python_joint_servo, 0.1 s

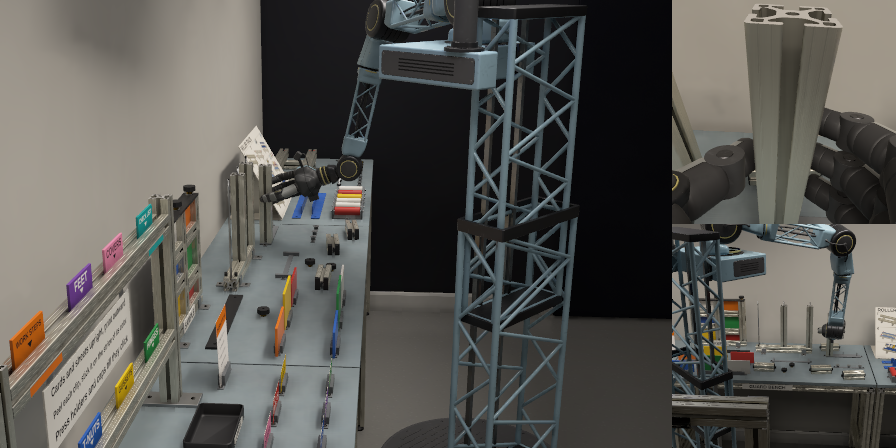R joints 22 94 13 84 -65 -57 86, 802 74 941, 68 65 -35, 69 -73 0, 32, tips 0 -29 175, 30 26 178, 0 26 177, -30 26 178. Torso joints 925. Base. Camera -1246 1717 1621, 70 -66 -28, -69 -73 1
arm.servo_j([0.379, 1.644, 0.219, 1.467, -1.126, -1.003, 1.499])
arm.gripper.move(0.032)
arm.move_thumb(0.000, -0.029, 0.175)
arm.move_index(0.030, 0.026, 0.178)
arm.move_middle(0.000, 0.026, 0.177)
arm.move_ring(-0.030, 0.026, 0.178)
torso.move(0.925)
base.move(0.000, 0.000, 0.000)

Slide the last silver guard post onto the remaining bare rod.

arm.servo_j([0.381, 1.633, 0.220, 1.480, -1.124, -1.003, 1.495])
arm.gripper.move(0.016)
arm.move_thumb(0.000, 0.000, 0.163)
arm.move_index(0.030, 0.010, 0.172)
arm.move_middle(0.000, 0.011, 0.172)
arm.move_ring(-0.030, 0.011, 0.173)
